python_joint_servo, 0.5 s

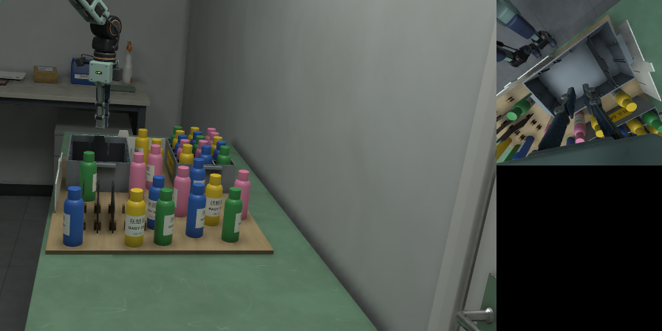R joints -7 29 33 104 -19 52 67, 430 265 187, 0 1 -100, 31 95 1, 20. Torso joints 407. Base. Camera 425 -1547 609, 24 93 -28, 97 -22 11
arm.servo_j([-0.131, 0.505, 0.575, 1.815, -0.328, 0.910, 1.164])
arm.gripper.move(0.020)
torso.move(0.407)
base.move(0.000, 0.000, 0.000)

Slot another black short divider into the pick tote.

arm.servo_j([0.019, 0.367, 0.486, 1.976, -0.214, 0.847, 1.243])
